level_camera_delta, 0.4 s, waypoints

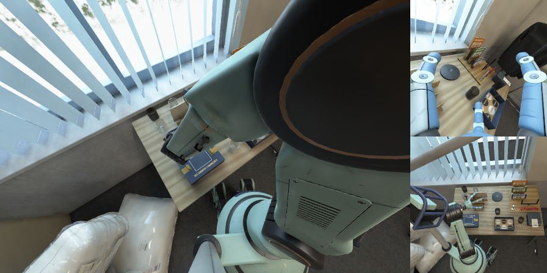R 32 410 349, 41 23 88, 91 -6 -41, 142, tips 0 -82 147, 71 41 147, -71 41 147. Base. Camera 690, 0 91 42, 100 0 0

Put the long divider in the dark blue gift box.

R491494506507520533478t500514500i487492500m513492500 B500501500
